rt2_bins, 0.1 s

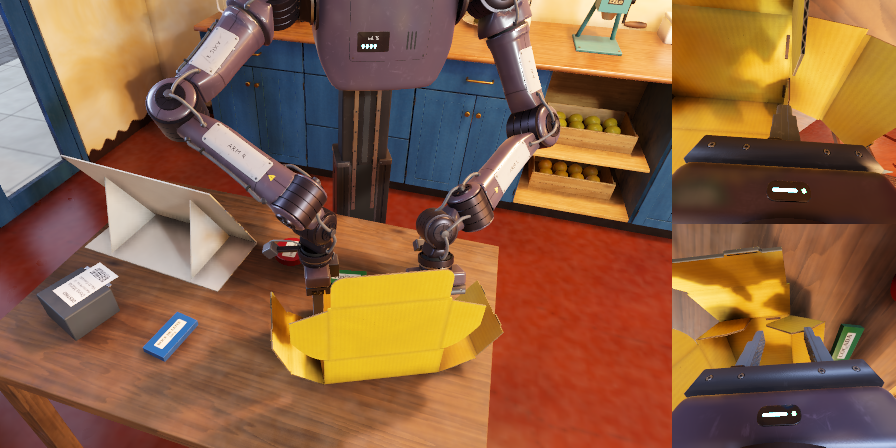R 412 -181 100, -1 0 -100, -100 0 1, 56. L 490 53 80, 39 -1 -92, 1 100 0, 0. Base. Camera 1071 -226 844, -77 10 -63, 12 99 1

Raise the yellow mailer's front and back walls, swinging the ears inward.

0 138 128 126 128 128 128 125 128 128 128 128 128 128 253 128 128 128
